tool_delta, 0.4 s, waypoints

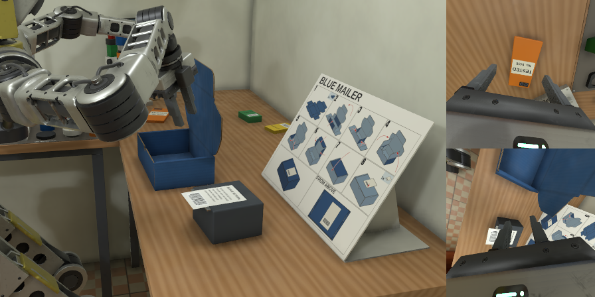R -76 314 1046, 26 94 24, 51 -34 79, 38. L -211 441 1706, 1 100 1, -99 1 15, 96. Base. Camera 527, 1 35 94, 100 -2 0

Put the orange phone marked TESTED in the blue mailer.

R500500501500500500500 L489503501499501496500 B500500500
